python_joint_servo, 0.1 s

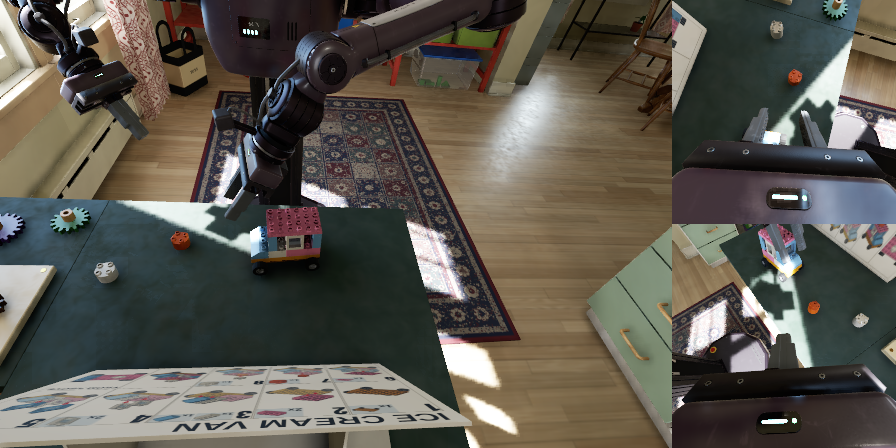R joints 108 118 -104 144 -59 20 -117, 331 -240 157, 35 62 -71, 87 -50 0, 0. L joints 107 28 -113 106 -38 9 -86, 478 -52 117, 12 -53 -84, -98 -21 -1, 45. Torso joints 623. Base. Camera 942 61 553, -69 12 -72, 6 99 10
right.servo_j([1.882, 2.064, -1.820, 2.509, -1.022, 0.350, -2.050])
right.gripper.move(0.000)
left.servo_j([1.863, 0.494, -1.976, 1.853, -0.669, 0.154, -1.505])
left.gripper.move(0.045)
torso.move(0.623)
base.move(0.000, 0.000, 0.000)

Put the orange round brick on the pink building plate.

left.servo_j([1.757, 0.424, -1.952, 1.829, -0.565, 0.025, -1.474])
